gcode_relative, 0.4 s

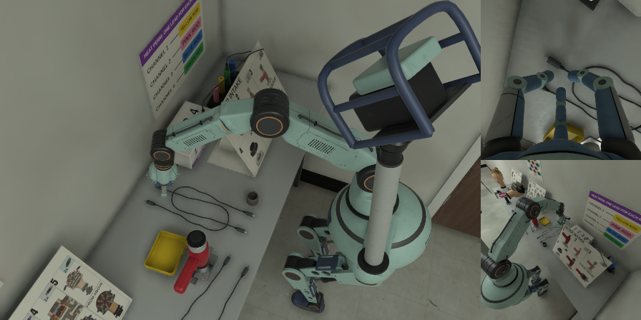R 603 197 46, 16 0 -99, -99 -1 -16, 27, tips 0 -22 147, 18 11 146, -18 11 147. Base. Camera 53 814 1276, 23 -54 -81, -92 -39 0

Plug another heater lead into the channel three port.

G91 G1 X3.4 Y-1.8 Z-4.9 A-0.1 B0.1 C0.4 S26.9
